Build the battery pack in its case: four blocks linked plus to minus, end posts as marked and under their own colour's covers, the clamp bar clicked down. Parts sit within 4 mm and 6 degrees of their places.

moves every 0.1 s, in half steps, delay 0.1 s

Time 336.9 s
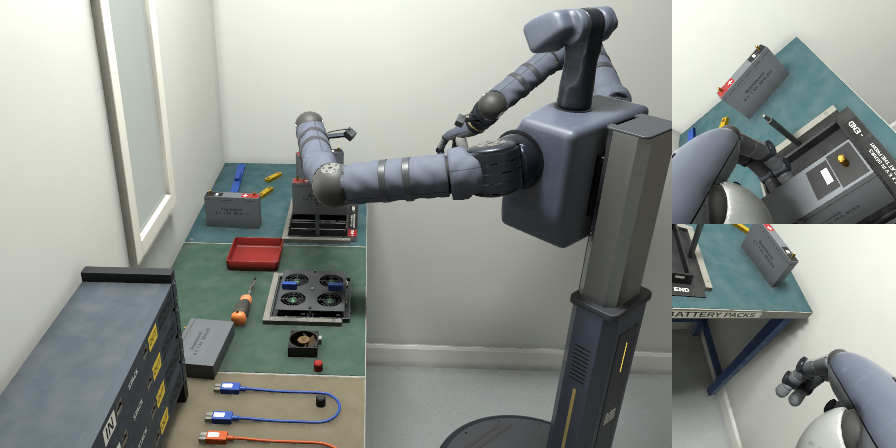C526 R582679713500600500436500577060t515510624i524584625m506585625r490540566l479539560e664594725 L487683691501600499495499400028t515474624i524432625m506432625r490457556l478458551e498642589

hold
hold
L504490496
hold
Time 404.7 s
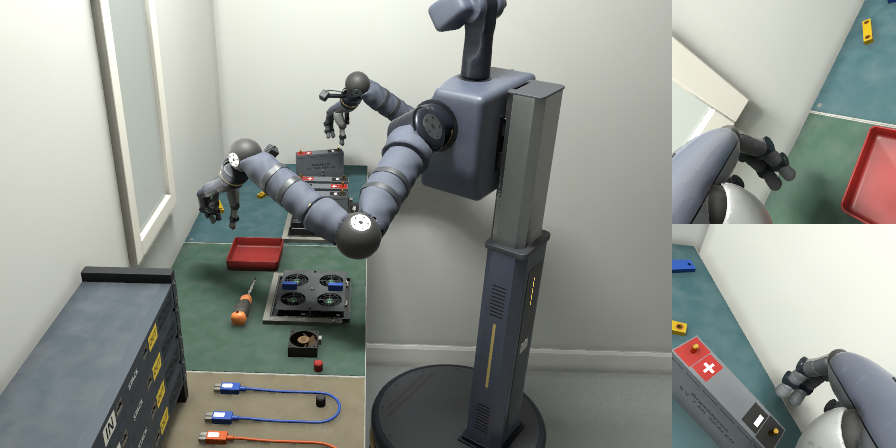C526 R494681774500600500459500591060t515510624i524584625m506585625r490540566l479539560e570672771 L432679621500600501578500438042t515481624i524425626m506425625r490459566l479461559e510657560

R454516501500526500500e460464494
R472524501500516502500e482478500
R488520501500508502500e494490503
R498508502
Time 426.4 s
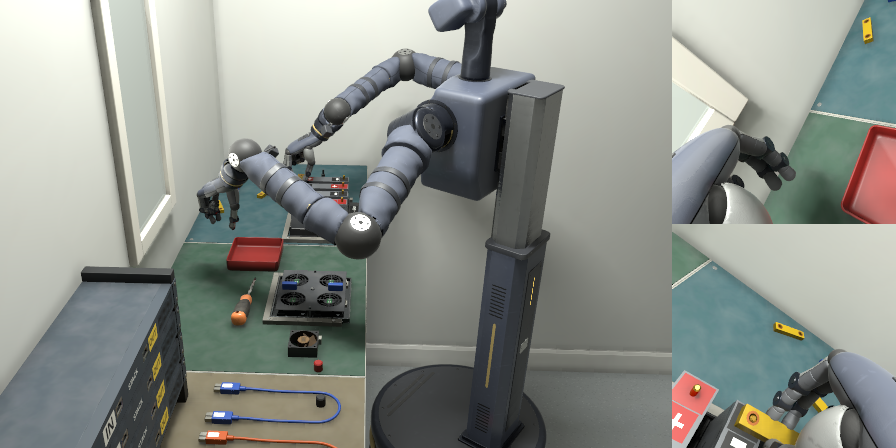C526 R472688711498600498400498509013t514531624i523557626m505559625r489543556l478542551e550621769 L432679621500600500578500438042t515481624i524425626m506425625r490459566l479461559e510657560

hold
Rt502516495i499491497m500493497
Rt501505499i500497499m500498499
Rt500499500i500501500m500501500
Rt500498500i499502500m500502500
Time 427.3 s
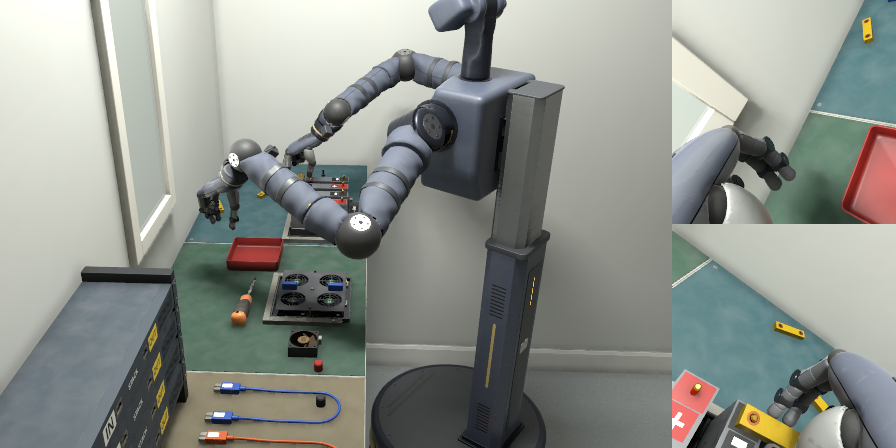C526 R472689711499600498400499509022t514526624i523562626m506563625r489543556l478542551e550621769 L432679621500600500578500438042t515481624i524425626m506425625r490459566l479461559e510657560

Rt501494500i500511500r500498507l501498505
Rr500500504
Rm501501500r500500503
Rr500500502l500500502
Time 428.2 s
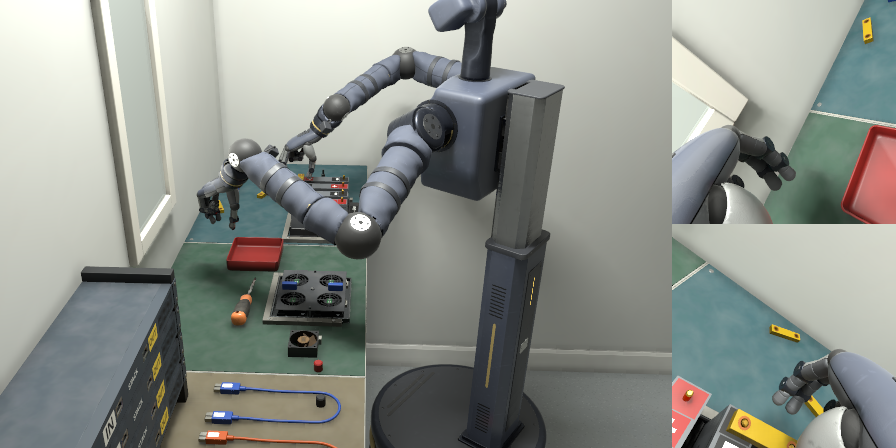C526 R471685712498600498401499510042t515518624i523575626m507575625r490541565l478539559e550619769 L432679621500600500578500438042t515481624i524425626m506425625r490459566l479461559e510657560

R439482570500522498500e491492487
R432498578502524498500e484506480
R430512581502524498500e480518476
R432524578502524500500e477542474
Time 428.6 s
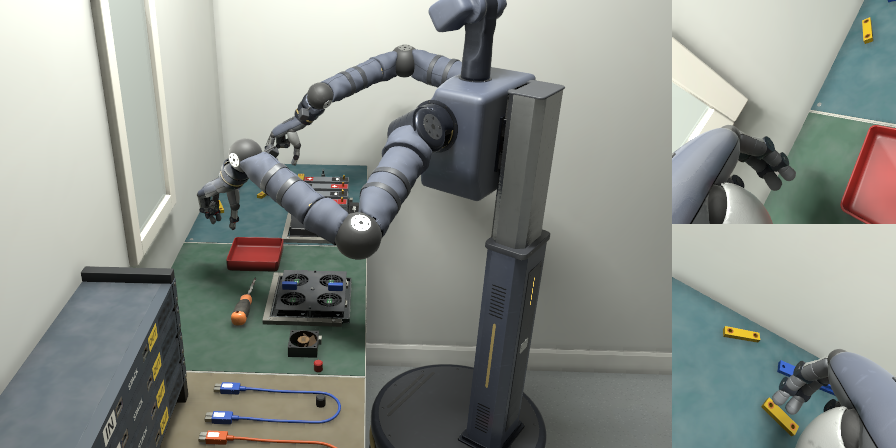C526 R458681726500600499403500525042t515518624i523575626m507575625r490541566l479539559e548618766 L432679621500600500578500438042t515481624i524425626m506425625r490459566l479461559e510657560

R441550567502522500500e477574472
R454574554502516500500e483594470
R472590535502510500500e487588471
R486594517502506502500e495574473
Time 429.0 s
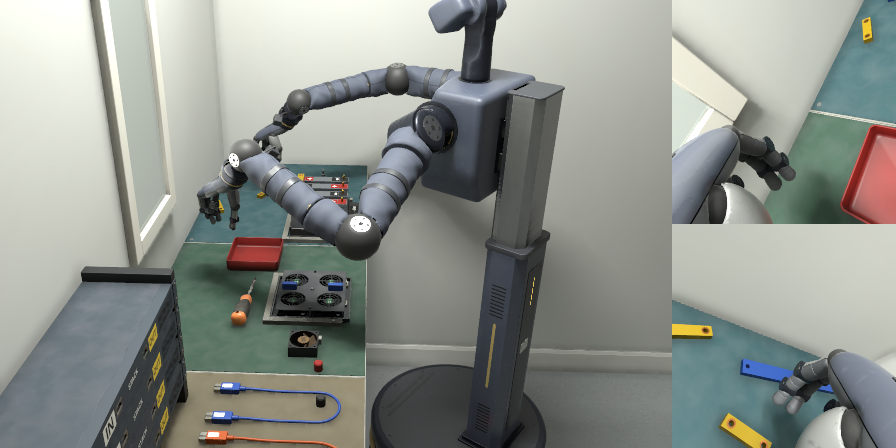C526 R445693742501600500409501541042t515518624i523575626m507575625r490540566l479539559e543636758 L432679621500600500578500438042t515481624i524425626m506425625r490459566l479461559e510657560

R495576506e498564480
R500550500
R502524500
R500508500
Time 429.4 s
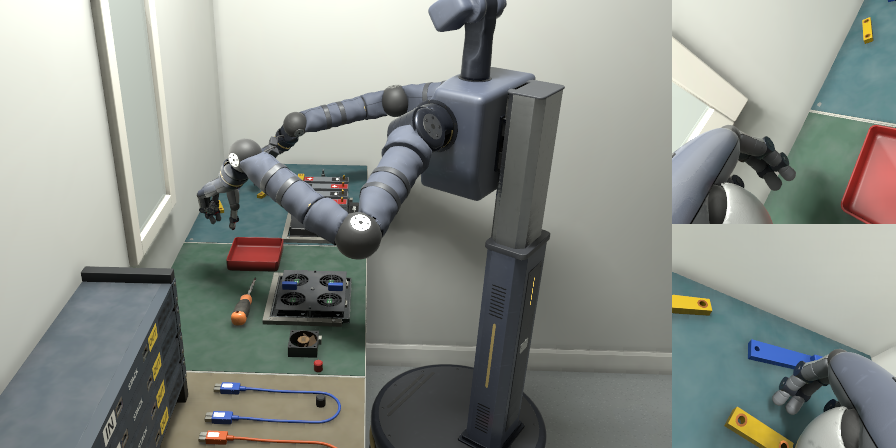C526 R444708743500600500409500542042t515518624i523575626m507575625r490540566l479539559e543646755 L432679621500600500578500438042t515481624i524425626m506425625r490459566l479461559e510657560

hold
hold
R500508498t500504500i500495500m500496500
R500516498t500505500i500494500m500495500
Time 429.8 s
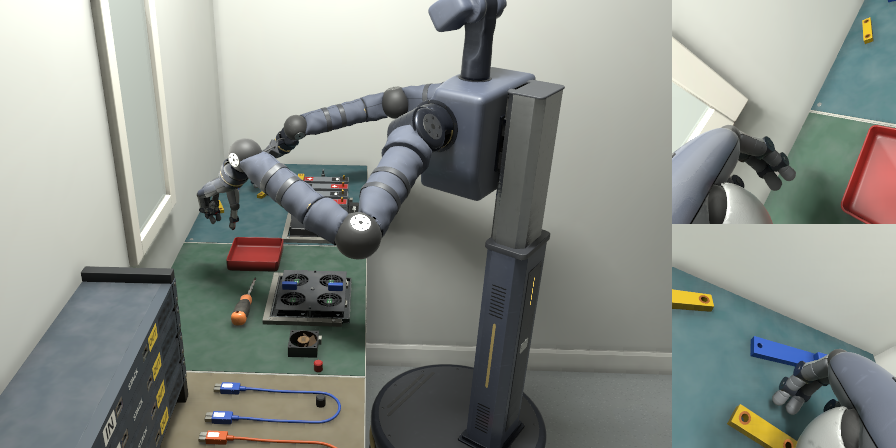C526 R444708743500600500409500542042t515518624i523575626m507575625r490540566l479539559e543646755 L432679621500600500578500438042t515481624i524425626m506425625r490459566l479461559e510657560

R500520498t500505500i500494499
R500518498t500504500i500493499m500495500
R502510498t500504500i500494500m500495500
Rt500504500m500495500
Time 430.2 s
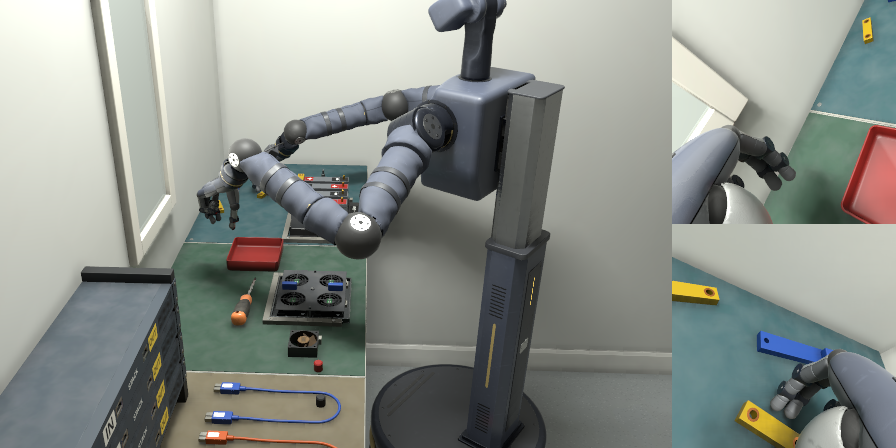C526 R444712743500600500409500542031t515523624i523568625m507570625r490540566l479539559e543648754 L432679621500600500578500438042t515481624i524425626m506425625r490459566l479461559e510657560

Rt500504500i500496500m500495500
Rt500505500i500495500m500495500
Rt500505500i500495500m500495500
Rt500505500i500495500m500495500
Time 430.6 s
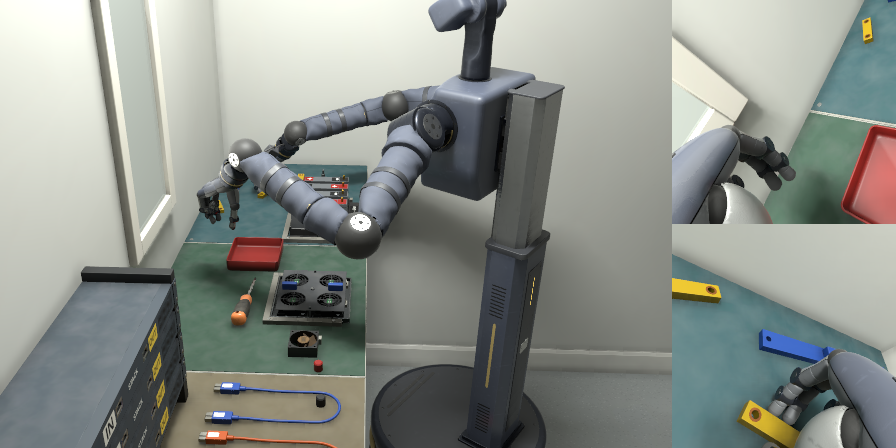C526 R444712743500600500409500542020t515528624i524562625m507563625r490540566l479539559e543648754 L432679621500600500578500438042t515481624i524425626m506425625r490459566l479461559e510657560

Rt500502500i500498500m500495500
Rt500505499i500497499m500499499
R500498500t501513496i499494498m499496498r500500498l500501498
R500482500t502521493i498491497m499493496r500500497l501500497
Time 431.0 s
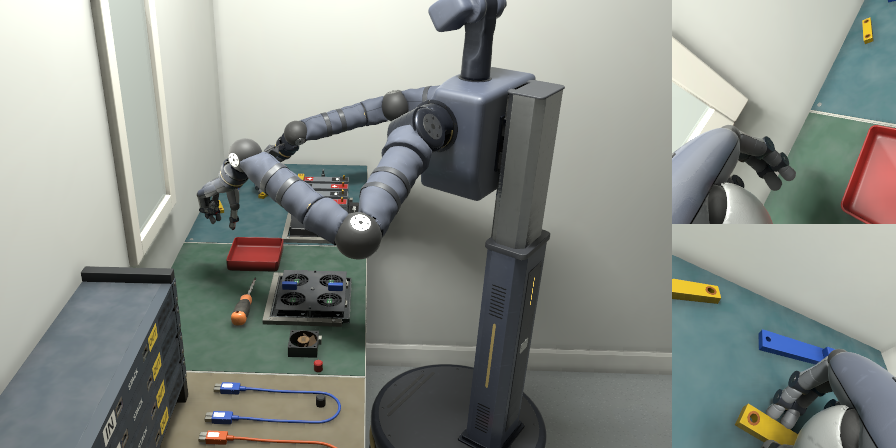C526 R444712743500600500409500542015t515529625i524559626m507560626r490540566l479539559e543648754 L432679621500600500578500438042t515481624i524425626m506425625r490459566l479461559e510657560

R500458500t502522492i498490496m499491495
R502432500i498488495m499489495r500500497l501500497
R506412497r500500497
R517404488498498498500i498488496l500500498e507446529
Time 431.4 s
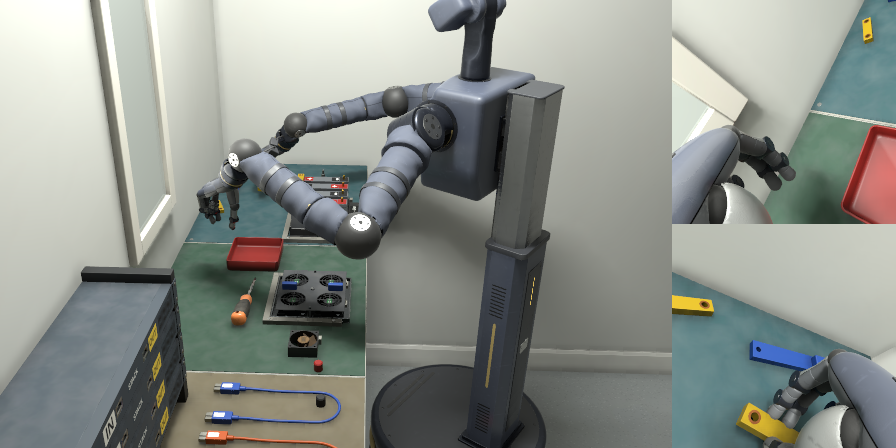C526 R444701743500600500409499542013t515532624i524559625m506560625r490540562l479539556e543642758 L432679621500600500578500438042t515481624i524425626m506425625r490459566l479461559e510657560

R531408475498494498500t503521493m500490496r500501497l500500498e511446533
R550424461500490500500e522458542
R565446448500488500500r500501497l500501498
R576470441500486500500
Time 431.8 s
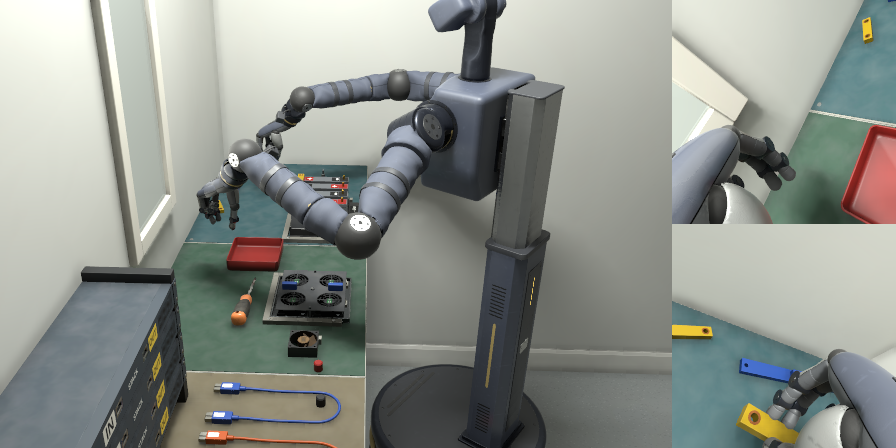C526 R452683736500600500407500538013t515532624i524559626m506560625r490541559l479539553e548633766 L432679621500600500578500438042t515481624i524425626m506425625r490459566l479461559e510657560

R581488436498486500500
R583496434498486498500r500501498l500501499e520496524
R583500434500484498500e520496522
R583502434500484498500e515502516
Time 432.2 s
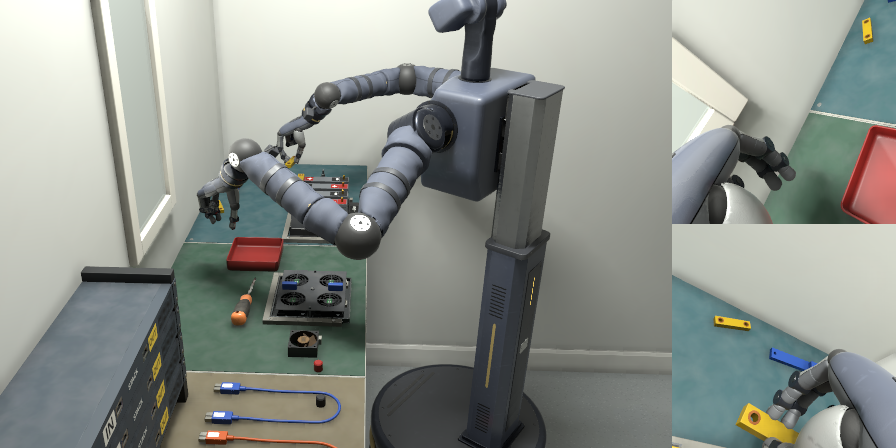C526 R468680724499600500404499529013t515532624i524559626m506560625r490542557l478540552e552632772 L432679621500600500578500438042t515481624i524425626m506425625r490459566l479461559e510657560

R583504432498486498500e509504509
R583504434498486498500e504502504 Le500504500
R581502434500484500500
R579504437500484498500
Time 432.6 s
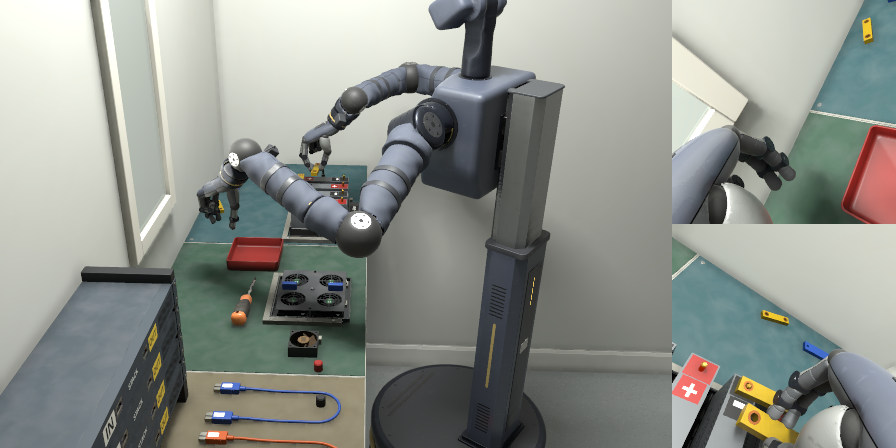C526 R486680709499600500402499518013t515532624i524559626m506560625r490542556l478541551e554632774 L432679621500600500578500438042t515481624i524425626m506425625r490459566l479461559e510657560

R570504443498486498500e493504491
R550512459498490498500e493506491
R531518475e493508491
R513514489500498500500
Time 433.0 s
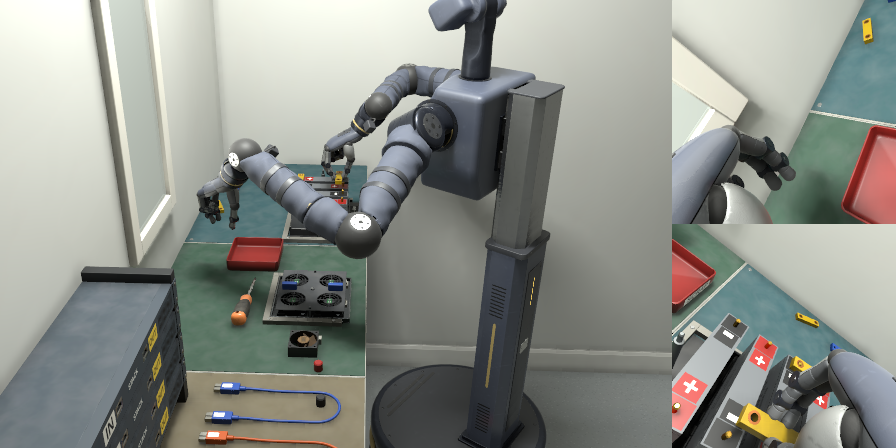C526 R502682697500600499400500507013t515532624i524559626m506560625r490542556l478541551e553634772 L432679621500600500578500438042t515481624i524425626m506425625r490459566l479461559e510657560

hold
hold
hold
R502502502498498500500
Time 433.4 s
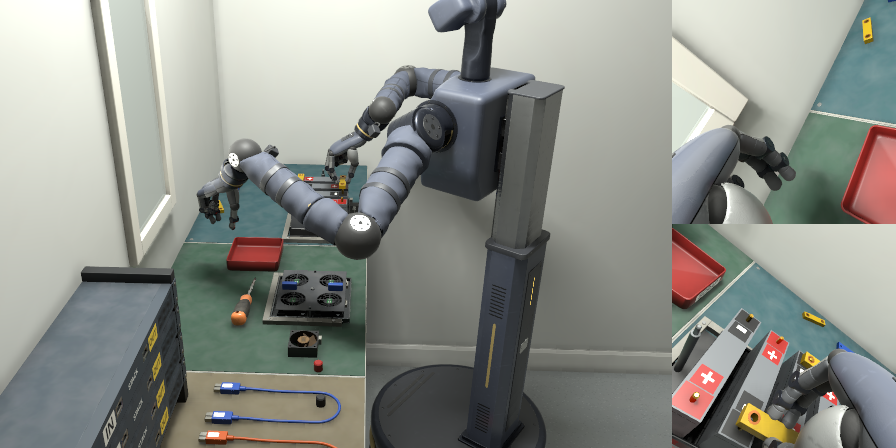C526 R503683696500600499400500507013t515532624i524559626m506560625r490542556l478541551e553634772 L432679621500600500578500438042t515481624i524425626m506425625r490459566l479461559e510657560

R502504504496498502500
R502508504
R502512502
R500516500
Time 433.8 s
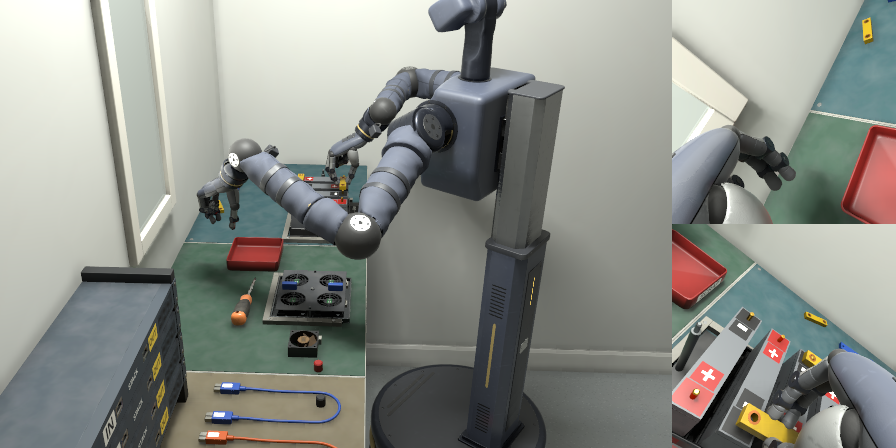C526 R503684696499600497400499506013t515532624i524559626m506560625r490542556l478541551e554635773 L432679621500600500578500438042t515481624i524425626m506425625r490459566l479461559e510657560

R500516500
R500514500
R500512502
R500508500
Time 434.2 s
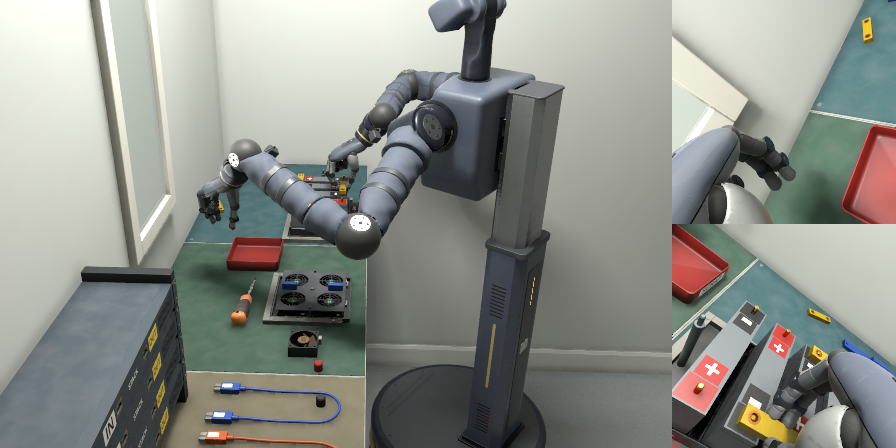C526 R503688696499600498400499506013t515531624i524559626m506559625r490542556l478541551e554638773 L432679621500600500578500438042t515481624i524425626m506425625r490459566l479461559e510657560

hold
hold
Rt502516495i499491497m500493497r500501500l500501500
Rt500506499i500497499m500498499
Rt500499500i500501500m500501500r500499500l500499500
